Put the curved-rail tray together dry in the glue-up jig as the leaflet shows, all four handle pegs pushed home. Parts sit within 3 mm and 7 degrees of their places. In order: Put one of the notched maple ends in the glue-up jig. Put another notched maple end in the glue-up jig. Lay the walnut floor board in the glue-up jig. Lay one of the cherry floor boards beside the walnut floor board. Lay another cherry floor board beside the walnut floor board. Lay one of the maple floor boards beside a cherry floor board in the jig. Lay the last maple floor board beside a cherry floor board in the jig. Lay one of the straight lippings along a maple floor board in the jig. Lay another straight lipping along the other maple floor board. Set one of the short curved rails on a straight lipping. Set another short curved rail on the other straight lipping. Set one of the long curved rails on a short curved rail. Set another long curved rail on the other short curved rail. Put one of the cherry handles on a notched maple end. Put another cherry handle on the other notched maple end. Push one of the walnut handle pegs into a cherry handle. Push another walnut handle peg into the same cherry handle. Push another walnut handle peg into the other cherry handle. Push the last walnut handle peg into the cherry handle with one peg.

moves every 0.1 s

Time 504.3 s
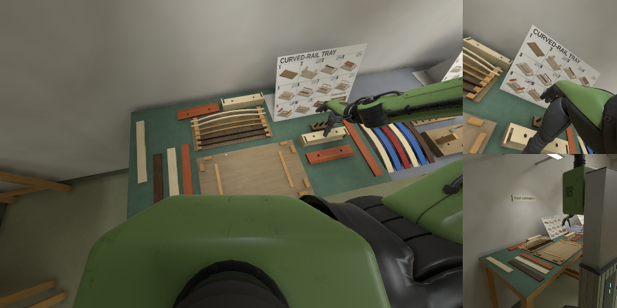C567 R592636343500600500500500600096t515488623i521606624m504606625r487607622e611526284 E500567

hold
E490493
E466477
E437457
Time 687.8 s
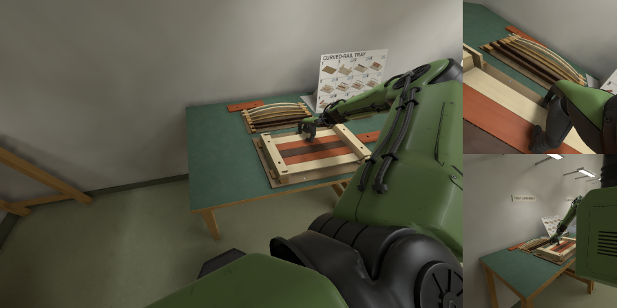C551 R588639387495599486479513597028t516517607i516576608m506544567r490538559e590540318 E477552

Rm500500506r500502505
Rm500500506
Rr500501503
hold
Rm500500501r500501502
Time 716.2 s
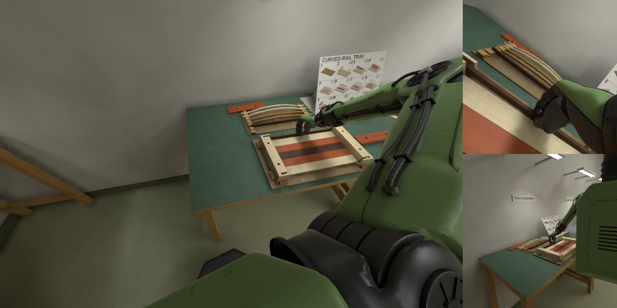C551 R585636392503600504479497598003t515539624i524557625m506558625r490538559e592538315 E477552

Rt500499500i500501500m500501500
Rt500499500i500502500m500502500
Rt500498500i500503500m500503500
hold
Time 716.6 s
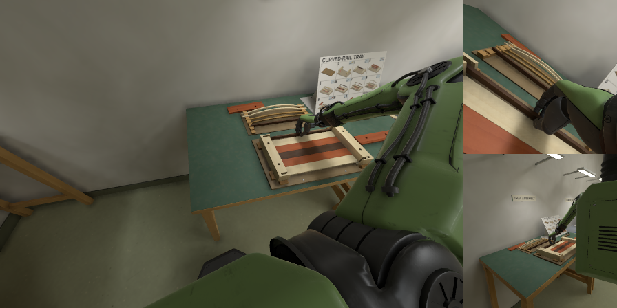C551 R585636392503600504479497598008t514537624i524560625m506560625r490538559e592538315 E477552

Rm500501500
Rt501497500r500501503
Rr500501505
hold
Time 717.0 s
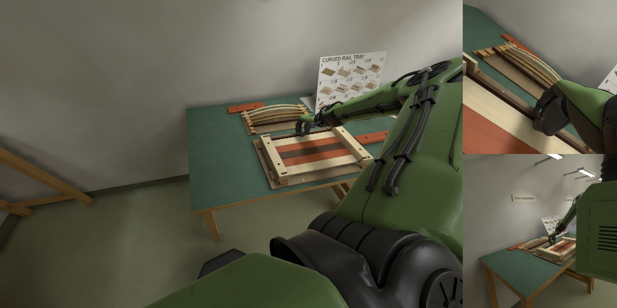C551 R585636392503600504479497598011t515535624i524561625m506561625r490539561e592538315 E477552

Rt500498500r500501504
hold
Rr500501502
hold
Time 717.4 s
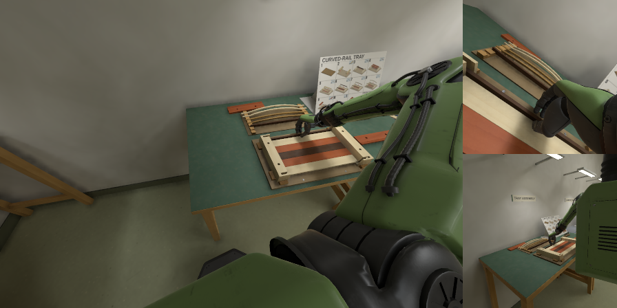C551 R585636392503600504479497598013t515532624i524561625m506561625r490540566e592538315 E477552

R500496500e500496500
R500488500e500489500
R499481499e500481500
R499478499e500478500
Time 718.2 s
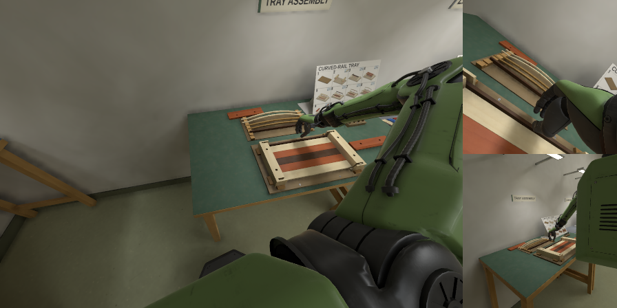C551 R585637392503600504479497598013t515532624i524561625m506561625r490540566e592538315 E477551

hold
hold
hold
B500500503
B500500515
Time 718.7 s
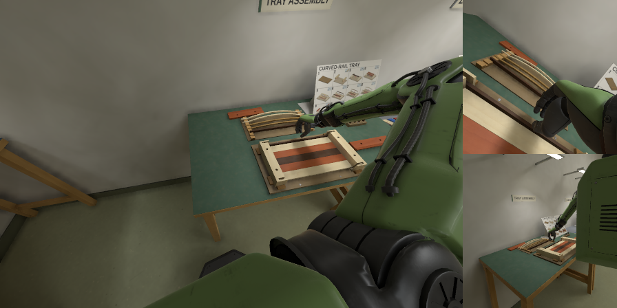C551 R585637392503600504479497598013t515532624i524561625m506561625r490540566e593538315 E477552

B500500533
R497500501 B500500547
B500500550
B500500540
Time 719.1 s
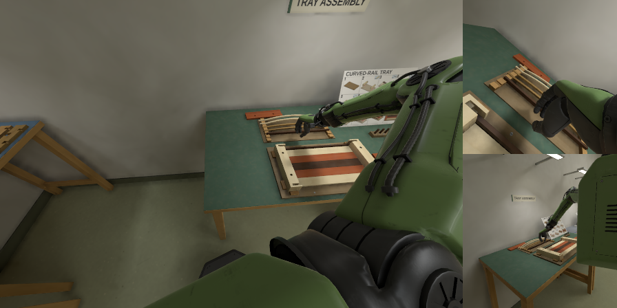C551 R585637392503600504479497598013t515532624i524561625m506561625r490540566e594538313 E477552

B500500522
R502499499
R503499499
hold
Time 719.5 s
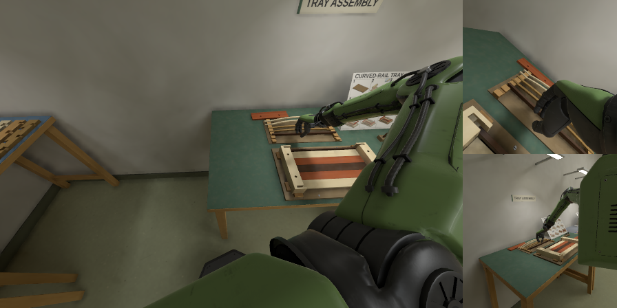C551 R585637392503600504479497598013t515532624i524561625m506561625r490540566e592538315 E477552

hold
R499500500
hold
hold
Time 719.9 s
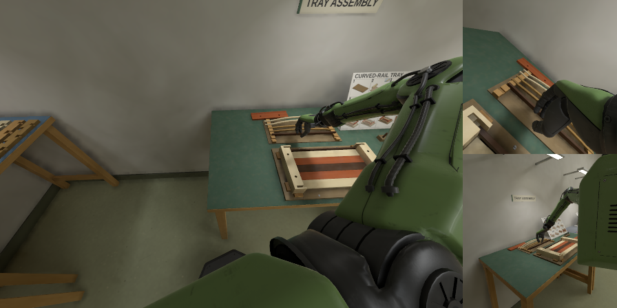C551 R585637392503600504479497598013t515532624i524561625m506561625r490540566e592538315 E477552

R506490507503502501500
R512480515506504502500
R517472520508505502500
R520468521509506502500
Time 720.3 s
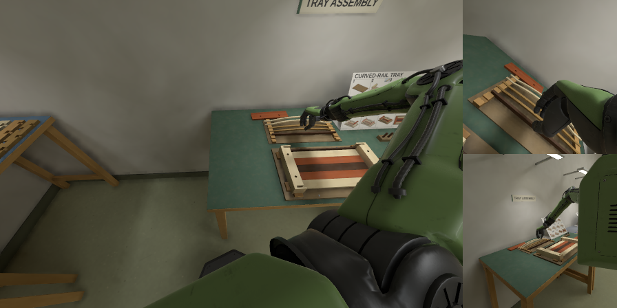C551 R591627399501599513485487598013t515532624i524561625m506561625r490540566e594537313 E477552

R522466521510507502500
R522468518510507503500
R517475513507505502500
R511484508505503501500
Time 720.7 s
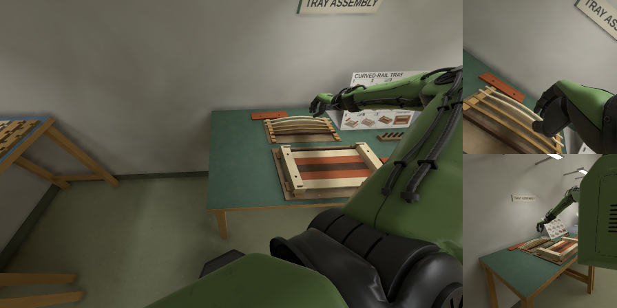C551 R599615407499597525494475597013t515532624i524561625m506561625r490540566e597537310 E477552

R505493504
hold
hold
R499500500
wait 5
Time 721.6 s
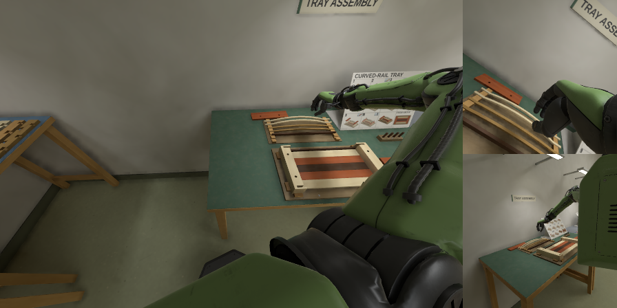C551 R600614407499597526495474596013t515532624i524561625m506561625r490540566e598537309 E477552

R499501500
R499506500e500507500
R500514500e500514500
R500521500e500520500
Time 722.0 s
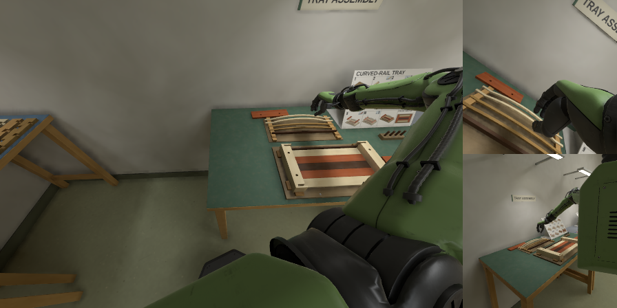C551 R599614407499597526494474596013t515532624i524561625m506561625r490540566e598536309 E477551

R500527500e499523501
R500529501e498523502
R500526501e499522502
R500524501e500522500
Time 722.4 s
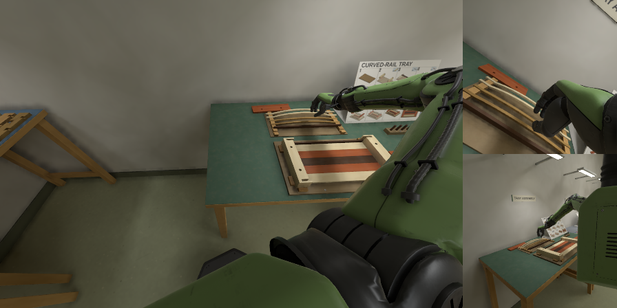C551 R599616407500597525495475597013t515532624i524561625m506561625r490540566e598536309 E477552

R500523501e500522500
R500523501e500522500
R500523501e500522500
R500522501e500522500
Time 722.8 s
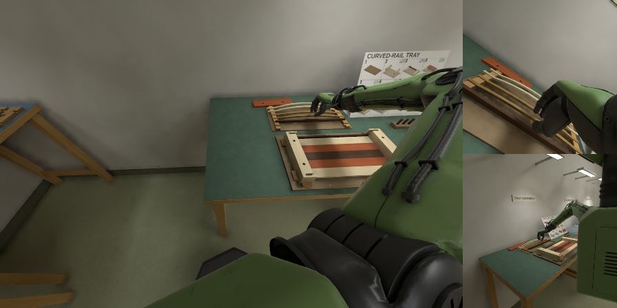C551 R599616407500597525495475597013t515532624i524561625m506561625r490540566e598537309 E477552

R500517501e501521499
R500510501e501514499
hold
hold
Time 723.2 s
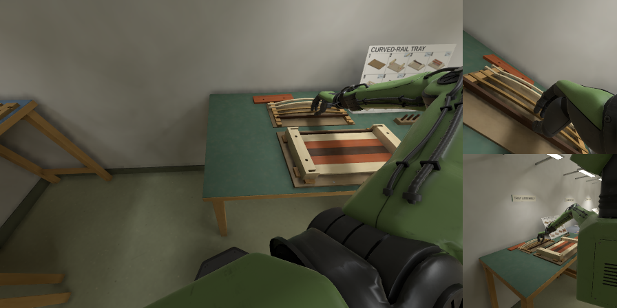C551 R599614407499597526494474596013t515532624i524561625m506561625r490540566e598537309 E477552

hold
hold
hold
R500502500
R500508500e500508500
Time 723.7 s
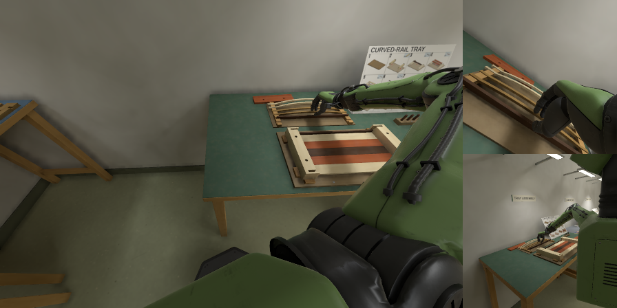C551 R599614407499597526494474596013t515532624i524561625m506561625r490540566e598537309 E477552

R500514500e500515500
R500517500e500517500
R500512500e500512500
hold
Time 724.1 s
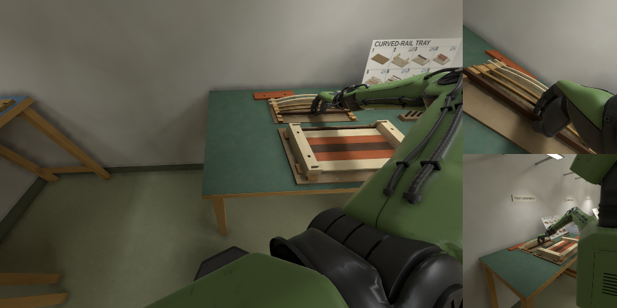C551 R599614407499597526494474596013t515532624i524561625m506561625r490540566e598537309 E477552

hold
hold
hold
R500501500
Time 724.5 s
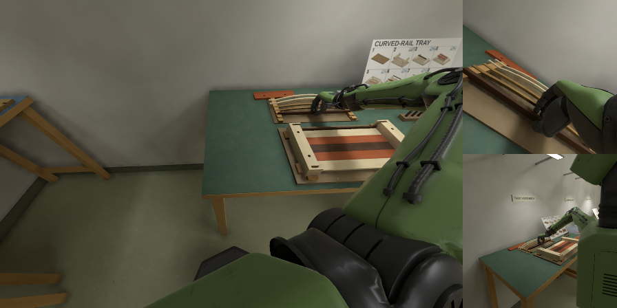C551 R599614407499597526494474596013t515532624i524561625m506561625r490540566e598537309 E477552

Rt500504500i500495500m501495500
hold
Ri499495500m500495500
Rt500503501i499495500m500495500
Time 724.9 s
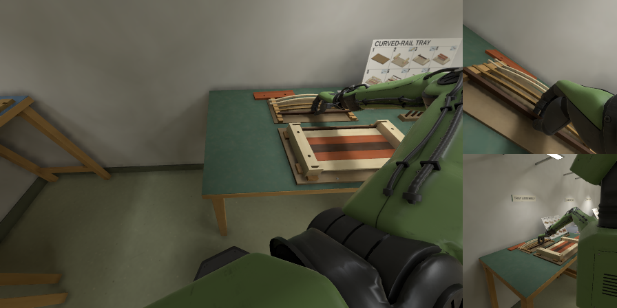C551 R599614407499597526494474596006t515535624i524557626m507557626r490540566e598537309 E477552

Rt501500500i499499500m500499500
Rt501506498i499497498m500497498r500500499
Rt501511496i499495498m499495497r500500497
Rt501513495i499494497m499494496
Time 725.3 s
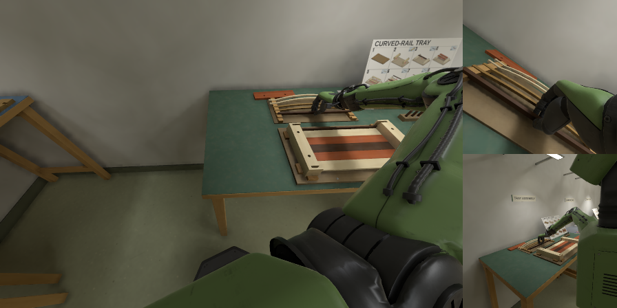C551 R599614407499597526494474596004t515536624i523556625m507556625r490540565e598537309 E477552

Rm499494497r500500497
Rt501512496i499493498m499493497r500500497
Rr500500497
Rr500500497
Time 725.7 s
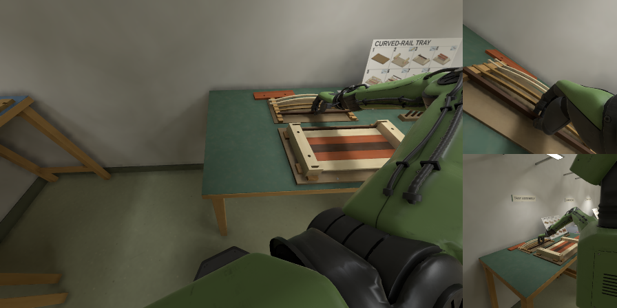C551 R599614407499597526494474596003t515537624i524555626m506555625r490540561e598537309 E477552

hold
Ri498493497m500493497r500498499
hold
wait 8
R500498500
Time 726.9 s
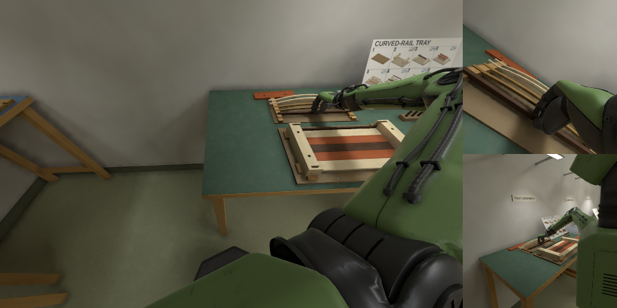C551 R599614407499597526494474596003t515537624i523555625m506555625r490538559e598537309 E477552

R500494500e500494500
R500486500e500486500
R499478500e501480499
R499472499e501478498
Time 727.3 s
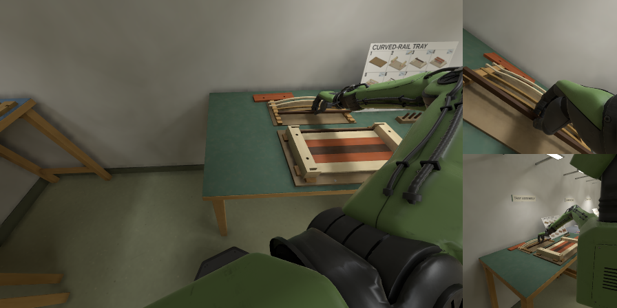C551 R599614407499597526494474596003t515537624i523555625m506555625r490538559e598537309 E477552

R500472499e501477498
R500475499e501478499
R499477499e500478500
R499476498e500478500
